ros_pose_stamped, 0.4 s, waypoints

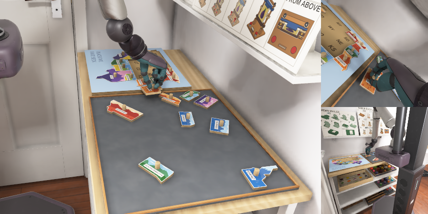R 539 -15 60, 4 0 -100, 100 8 4, 4, tips 15 38 124, 24 58 125, 7 56 125, -11 43 56, -22 42 51. Base. Camera 165 -879 511, 37 79 -49, 92 -39 6
pose: {position: {x: 0.5386, y: -0.0149, z: 0.0604}, orientation: {x: 0.679, y: 0.734, z: 0.016, w: 0.016}}
gripper: {position: 0.0040}
thumb: {thumb_x: 0.0153, thumb_y: 0.0382, thumb_z: 0.1241}
index: {index_x: 0.0238, index_y: 0.0579, index_z: 0.1250}
middle: {middle_x: 0.0068, middle_y: 0.0564, middle_z: 0.1250}
ring: {ring_x: -0.0105, ring_y: 0.0426, ring_z: 0.0561}
little: {little_x: -0.0219, little_y: 0.0417, little_z: 0.0511}
base: {forward: 0.0000, left: 0.0000, turn_left: 0.000}

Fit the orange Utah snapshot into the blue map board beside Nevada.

pose: {position: {x: 0.5677, y: 0.1429, z: 0.0601}, orientation: {x: 0.709, y: 0.704, z: 0.015, w: 0.018}}
gripper: {position: 0.0000}
thumb: {thumb_x: 0.0160, thumb_y: 0.0475, thumb_z: 0.1211}
index: {index_x: 0.0227, index_y: 0.0530, index_z: 0.1233}
middle: {middle_x: 0.0064, middle_y: 0.0517, middle_z: 0.1230}
ring: {ring_x: -0.0108, ring_y: 0.0428, ring_z: 0.0557}
little: {little_x: -0.0212, little_y: 0.0408, little_z: 0.0518}
base: {forward: -0.0001, left: -0.0001, turn_left: 0.000}
